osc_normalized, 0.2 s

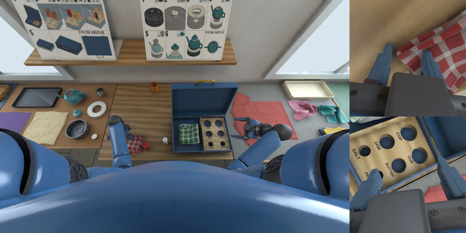R 375 -360 194, 41 48 -78, 91 -26 31, 93. L 387 336 15, -3 -2 -100, -79 -61 4, 48. Base. Head 0 63. Camera 93 0 893, 45 0 -89, 0 -100 0

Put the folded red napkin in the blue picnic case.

[0.000, 0.000, 0.000, 0.000, 0.000, 0.000, -0.97, 0.000, 0.000, -0.015, 0.000, 0.000, 0.000, -0.03, 0.000, 0.000, 0.000, 0.000, 0.000]
